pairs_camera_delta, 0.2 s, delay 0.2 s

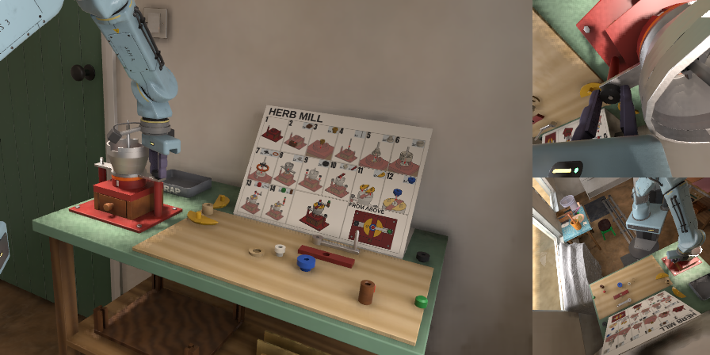R -261 -20 1018, -7 95 30, -69 -27 68, 27. Base. Camera 429, 7 -95 -30

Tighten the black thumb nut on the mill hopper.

position x=+4 y=-2 z=+4 rotation rx=-2.0 ry=+25.2 rz=+7.6 grip=+15 | base forward=+0 left=+0 turn_left=+0.0
